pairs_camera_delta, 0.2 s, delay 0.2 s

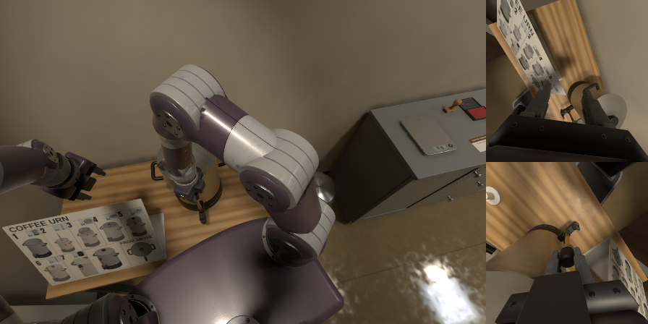R -163 112 781, 0 51 86, -30 82 -49, 28. L -403 58 613, -15 26 95, 37 -88 30, 59. Base. Camera 982, 0 -52 -86

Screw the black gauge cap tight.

R: position x=-1 y=+0 z=+0 rotation rx=-0.1 ry=+0.6 rz=+0.9 grip=+15 | L: position x=+0 y=+0 z=+0 | base forward=+0 left=+0 turn_left=+0.0
